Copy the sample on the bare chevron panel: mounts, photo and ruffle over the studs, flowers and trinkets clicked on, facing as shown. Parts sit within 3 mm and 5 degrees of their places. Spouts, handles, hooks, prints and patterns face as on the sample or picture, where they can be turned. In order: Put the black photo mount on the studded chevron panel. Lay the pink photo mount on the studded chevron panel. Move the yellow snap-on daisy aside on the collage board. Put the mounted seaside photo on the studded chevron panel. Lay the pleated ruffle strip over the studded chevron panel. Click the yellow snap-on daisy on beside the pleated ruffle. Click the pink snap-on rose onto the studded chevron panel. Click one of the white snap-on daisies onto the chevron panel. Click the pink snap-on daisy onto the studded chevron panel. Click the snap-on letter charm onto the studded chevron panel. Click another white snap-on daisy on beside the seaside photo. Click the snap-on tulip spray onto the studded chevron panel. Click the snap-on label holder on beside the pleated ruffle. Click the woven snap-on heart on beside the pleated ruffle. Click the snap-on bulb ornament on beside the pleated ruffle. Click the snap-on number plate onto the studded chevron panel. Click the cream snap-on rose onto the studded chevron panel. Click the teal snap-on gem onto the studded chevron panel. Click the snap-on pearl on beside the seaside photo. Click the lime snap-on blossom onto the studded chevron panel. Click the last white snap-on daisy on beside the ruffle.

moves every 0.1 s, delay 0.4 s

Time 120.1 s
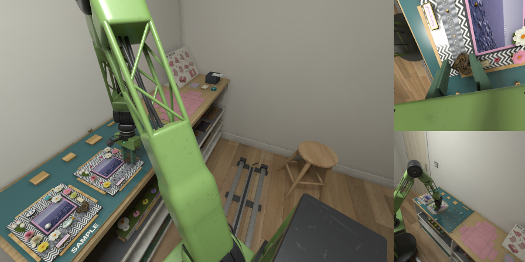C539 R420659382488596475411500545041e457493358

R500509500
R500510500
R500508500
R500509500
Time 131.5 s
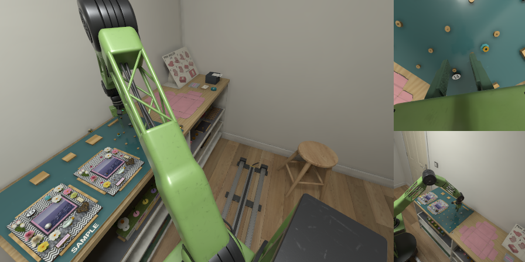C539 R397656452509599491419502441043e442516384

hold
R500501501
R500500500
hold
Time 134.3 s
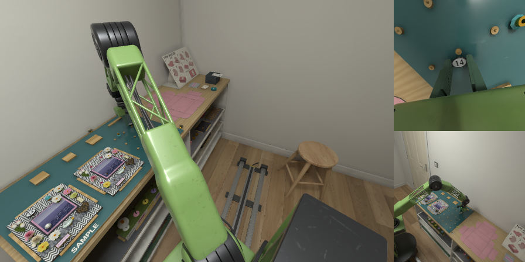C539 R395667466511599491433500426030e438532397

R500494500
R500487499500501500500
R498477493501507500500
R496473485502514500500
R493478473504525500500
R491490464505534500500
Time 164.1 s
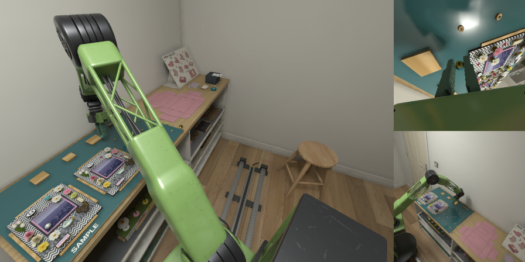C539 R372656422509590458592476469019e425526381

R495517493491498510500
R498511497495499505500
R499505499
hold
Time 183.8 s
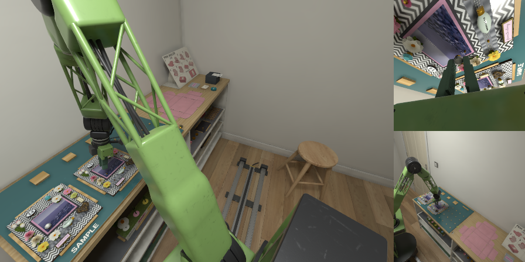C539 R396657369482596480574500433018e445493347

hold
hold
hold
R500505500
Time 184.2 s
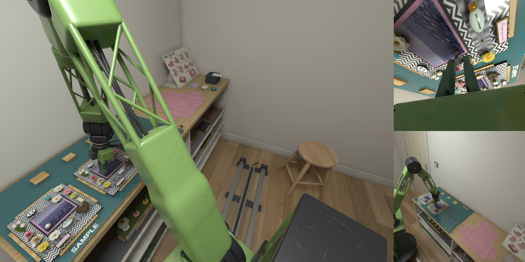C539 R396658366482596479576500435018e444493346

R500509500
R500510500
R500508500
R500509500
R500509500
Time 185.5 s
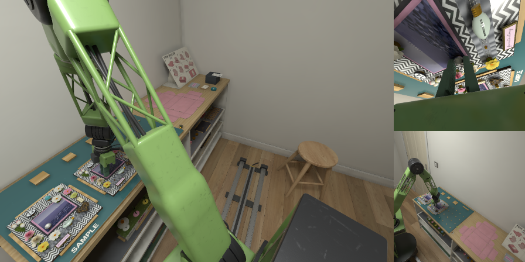C539 R396664366482596479576500435018e440496350

hold
hold
R500499500
R500494500
R500488501
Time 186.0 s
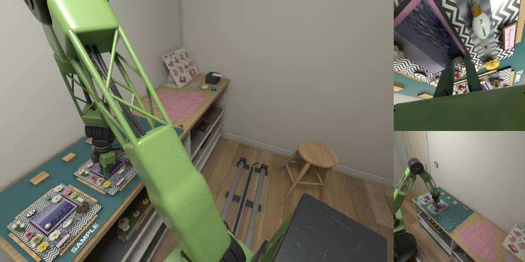C539 R396664366482596479576500435027e440496349

R499482505500499500500
R497482513501497500513
R493488528503494500500
R489496544504492499500
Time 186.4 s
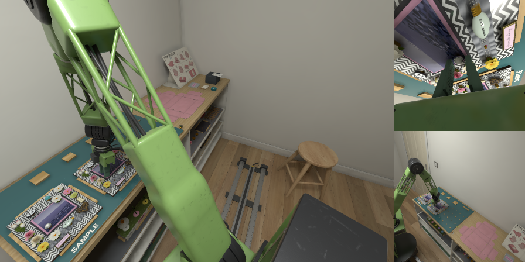C539 R396663366482596479576500435025e441495349

R487501555504490499500
R486501560505488499500
R486501562506488499500
R484501563506488499500
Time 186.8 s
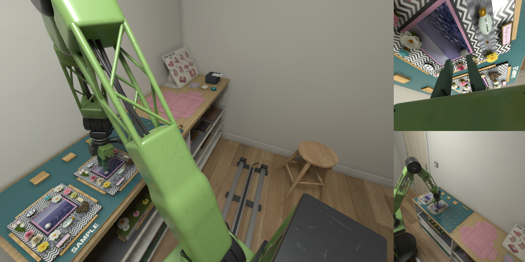C539 R394656372483597480579502439034e445493348

R485501563506488499500
R485501562506488499500
R485501562505488498500
R485501563505488498500
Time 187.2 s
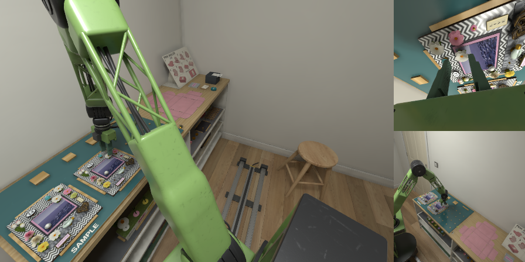C539 R389656397488598484588504453038e442500358

R484501563505488498500
R485500562505488498500
R485501562505488498500
R485501561505488498500
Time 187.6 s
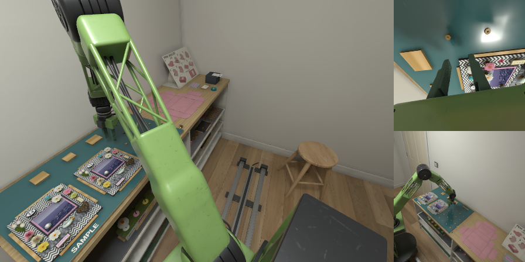C539 R382656424492599490595505470038e438509370

R486501554504489498500
R489501545503491498500
R492502529503494499500
R495502515502497500500
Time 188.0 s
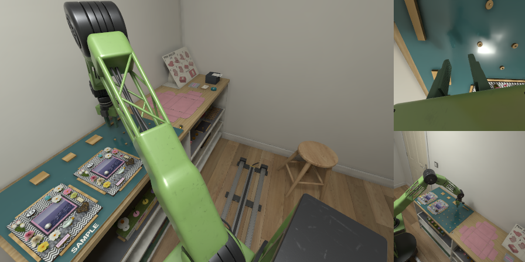C539 R377656447496600494599503485038e434521383

R498501505
hold
hold
hold
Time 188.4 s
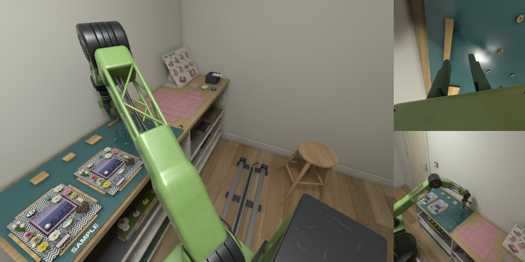C539 R371657469500600499600500501038e430532392

B500501499
B498506492
B495516478
B492528462
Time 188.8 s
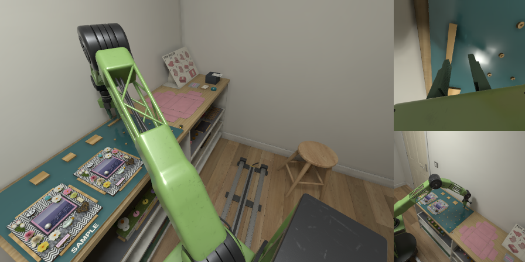C539 R371657471500600500600500502038e430533393

B488538448
B483545438
B479550431
B476551428
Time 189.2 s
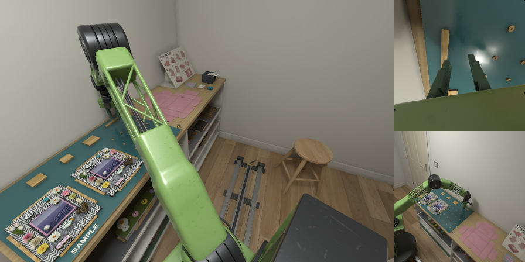C539 R371657471500600500600500501038e429533392

B474549429
B474543434
B475535443
B479527456
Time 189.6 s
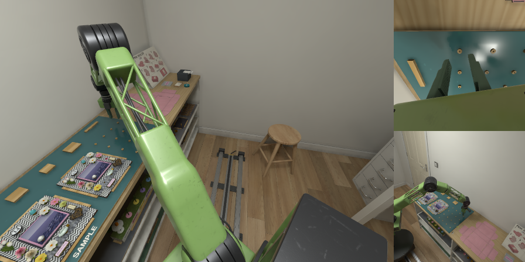C539 R371657471500600500600500501038e428533393

B486518470
B493508486
hold
hold
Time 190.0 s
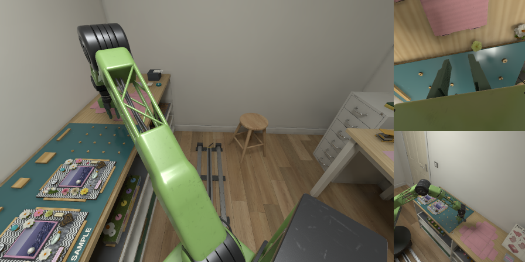C539 R371657471500600500600500502038e428533393

hold
hold
hold
R501506501
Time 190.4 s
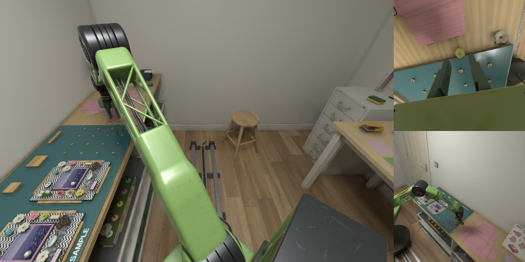C539 R371657471500600500600500502038e430533392

R501512502
R501518502
R500520500
R500520500
R500518500
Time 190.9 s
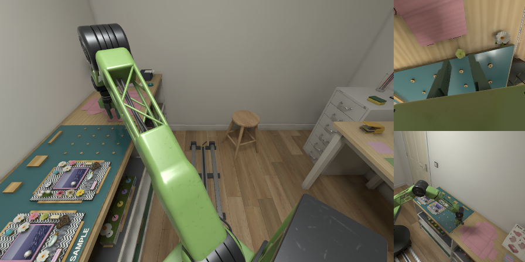C539 R371658471500600500600500502038e430533393

R500512500
R500508500
hold
hold
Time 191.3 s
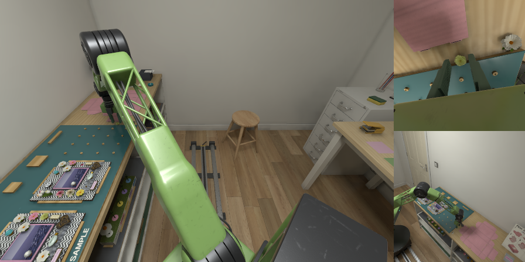C539 R371667471500600500600500502038e429537395

R500500500500500500483
hold
hold
hold
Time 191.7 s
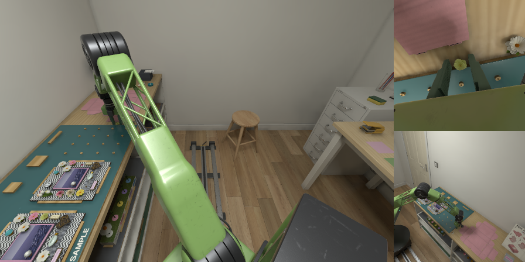C539 R371670471500600500600500502038e428539396

hold
hold
R500494500
R500487499500501500500
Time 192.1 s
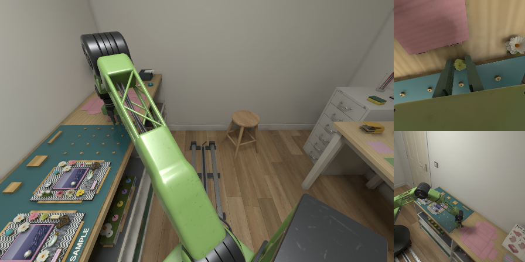C539 R371670471500600500600500502025e428539396

R499475493500506500500
R497468486500512500500
R494472473500522500500
R492483463500531499500
R492492458500536499500
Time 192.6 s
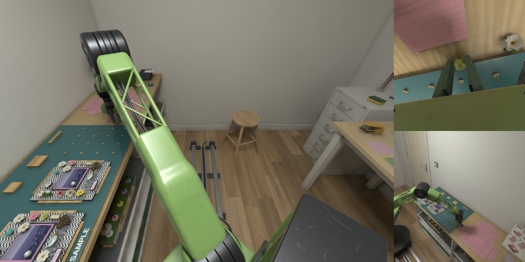C539 R371666471500600500600500500025e428537395

R492497457500536500500
R492500458499536500500
R491500457499537500500
R491500457500537500500
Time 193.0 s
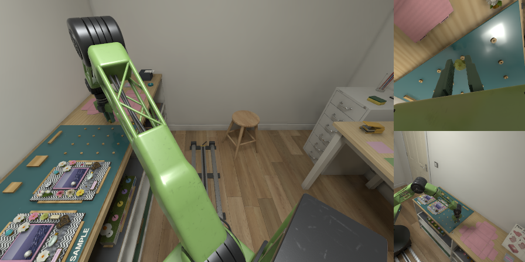C539 R369656458500600501593500464025e429528386

R491501457500536500500
R492503458500536500500
R492506459500536500500
R492513459500535500500
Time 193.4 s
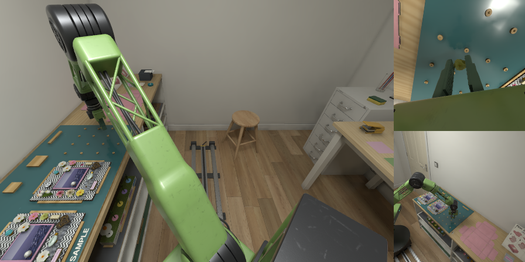C539 R365656440500600500561500421025e427520376

R493521462499532500500
R495519474499523500500
R497512487500512500500
R499508495500505500500
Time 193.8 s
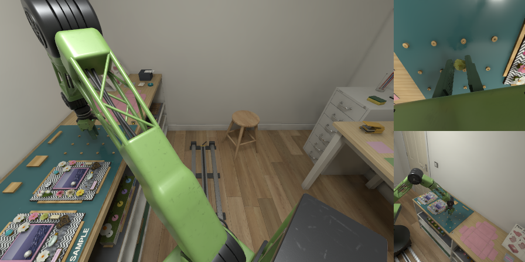C539 R362657422500600501513501401025e424515366

R499507499
R500505501
R500504500
R500502500
